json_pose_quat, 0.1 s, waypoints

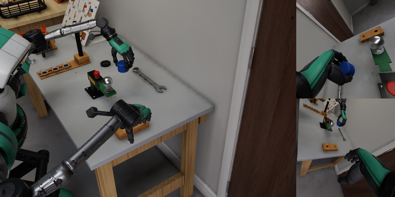R 540 -149 251, 4 13 -99, 34 93 14, 66, tips 15 6 125, 21 88 126, 4 88 126, -12 88 121, -27 87 109. L 552 407 166, 0 -1 -100, -70 71 -1, 46, tips 16 -17 125, 21 -77 125, 3 -79 125, -13 -73 121, -28 -74 109. Base. Camera 483 -895 946, 11 79 -61, 98 -18 -4
{"right": {"position": [0.540, -0.149, 0.251], "rotation": [0.008, 0.173, 0.982, 0.069], "gripper": 0.066, "thumb": [0.015, 0.006, 0.125], "index": [0.021, 0.088, 0.126], "middle": [0.004, 0.088, 0.126], "ring": [-0.012, 0.088, 0.121], "little": [-0.027, 0.087, 0.109]}, "left": {"position": [0.552, 0.407, 0.166], "rotation": [0.001, -0.380, 0.925, -0.004], "gripper": 0.046, "thumb": [0.016, -0.017, 0.125], "index": [0.021, -0.077, 0.125], "middle": [0.003, -0.079, 0.125], "ring": [-0.013, -0.073, 0.121], "little": [-0.028, -0.074, 0.109]}, "base": [0.000, 0.000, 0.000]}

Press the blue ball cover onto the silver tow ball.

{"right": {"thumb": [0.016, 0.006, 0.125], "little": [-0.027, 0.088, 0.109]}, "left": {"position": [0.529, 0.373, 0.203], "rotation": [-0.001, -0.364, 0.931, -0.004], "gripper": 0.032, "thumb": [0.016, -0.040, 0.119], "index": [0.020, -0.064, 0.123], "middle": [0.004, -0.069, 0.123], "ring": [-0.012, -0.071, 0.122], "little": [-0.028, -0.073, 0.109]}}
